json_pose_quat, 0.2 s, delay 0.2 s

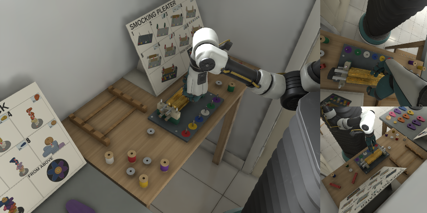R 407 -353 116, 44 -52 -74, -41 61 -68, 35, tips 15 22 124, 24 72 125, 6 72 125, -10 41 66, -22 39 59. Base. Camera 447 419 789, 5 -70 -71, -99 -11 3
{"arm": {"position": [0.407, -0.353, 0.116], "rotation": [0.139, -0.284, 0.887, -0.336], "gripper": 0.035, "thumb": [0.015, 0.022, 0.124], "index": [0.024, 0.072, 0.125], "middle": [0.006, 0.072, 0.125], "ring": [-0.010, 0.041, 0.066], "little": [-0.022, 0.039, 0.059]}, "base": [0.000, 0.000, 0.000]}

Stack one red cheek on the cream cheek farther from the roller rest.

{"arm": {"position": [0.423, -0.358, 0.124], "rotation": [0.089, -0.117, 0.940, -0.307], "gripper": 0.036, "little": [-0.021, 0.039, 0.059]}}
